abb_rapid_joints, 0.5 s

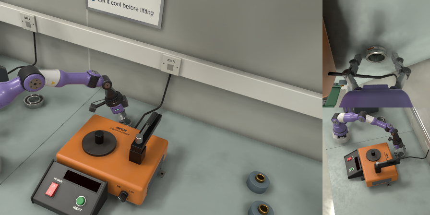R joints -13 63 50 14 46 16, 520 73 18, 36 -9 -93, 24 97 0, 74. Camera 228 -718 777, 39 68 -62, 91 -40 12
MoveAbsJ [-13.2,63.5,50.4,13.9,45.5,15.6], vmax, fine, tool0;
g_MoveTo 73.7;

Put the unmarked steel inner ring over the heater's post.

MoveAbsJ [-13.4,63.3,51.0,14.5,44.9,15.4], vmax, fine, tool0;
g_MoveTo 38.9;
